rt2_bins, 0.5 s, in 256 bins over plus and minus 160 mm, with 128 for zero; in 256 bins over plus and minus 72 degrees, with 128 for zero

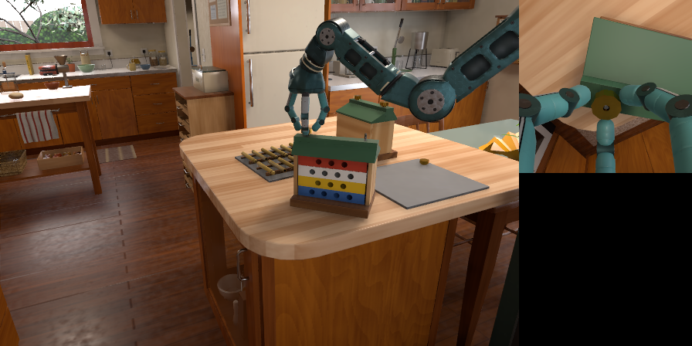R 414 -414 1125, 0 0 -100, -45 89 0, 33, tips 0 -25 152, 21 12 152, -22 13 152. Base. Camera 886 432 1377, -34 -87 -37, -92 38 -3

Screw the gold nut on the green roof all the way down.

0 128 129 127 128 128 128 194 128 128 128 129 129 128 127 128 128 128 128 128
